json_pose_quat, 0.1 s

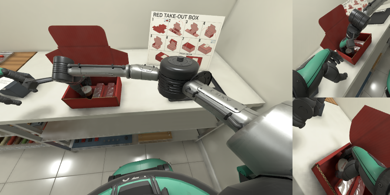R 512 227 39, 0 1 -100, 95 32 0, 38, tips 15 18 124, 21 68 125, 3 74 125, -13 72 122, -28 67 109. L 418 349 152, -3 -23 -97, -83 55 -11, 41, tips 14 -19 125, 21 -75 126, 4 -75 125, -12 -75 122, -28 -76 109. Base. Head -11 46. Camera 132 -15 429, 59 -13 -79, -18 -98 2
{"right": {"position": [0.512, 0.227, 0.039], "rotation": [0.001, -0.581, -0.814, -0.002], "gripper": 0.038, "thumb": [0.015, 0.018, 0.124], "index": [0.021, 0.068, 0.125], "middle": [0.003, 0.074, 0.125], "ring": [-0.013, 0.072, 0.122], "little": [-0.028, 0.067, 0.109]}, "left": {"position": [0.418, 0.349, 0.152], "rotation": [0.065, 0.463, -0.879, 0.095], "gripper": 0.041, "thumb": [0.014, -0.019, 0.125], "index": [0.021, -0.075, 0.126], "middle": [0.004, -0.075, 0.125], "ring": [-0.012, -0.075, 0.122], "little": [-0.028, -0.076, 0.109]}, "base": [0.000, 0.000, 0.000], "head": [-0.185, 0.797]}

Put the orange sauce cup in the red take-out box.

{"right": {"position": [0.513, 0.227, 0.024], "rotation": [0.001, -0.581, -0.814, -0.003], "gripper": 0.023, "thumb": [0.014, 0.029, 0.123], "index": [0.021, 0.066, 0.125], "middle": [0.004, 0.066, 0.123], "ring": [-0.012, 0.070, 0.121]}, "left": {"position": [0.417, 0.349, 0.152], "thumb": [0.015, -0.019, 0.125], "index": [0.021, -0.075, 0.125], "little": [-0.028, -0.077, 0.109]}, "head": [-0.188, 0.797]}
